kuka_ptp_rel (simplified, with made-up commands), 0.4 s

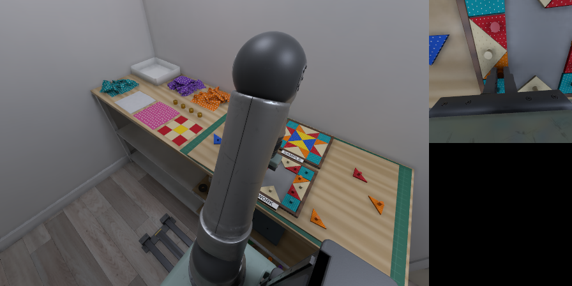R joints 75 20 -7 130 4 31 5, 100 -375 857, 0 0 -100, -100 0 0, 12. Torso joints 473. Base. Camera -18 87 1486, 43 -54 -72, -79 -62 0

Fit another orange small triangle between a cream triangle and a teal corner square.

PTP_REL {A1 -0.01, A2 0.00, A3 0.01, A4 0.06, A5 0.00, A6 -0.08, A7 0.02}
GRIP(29.6)
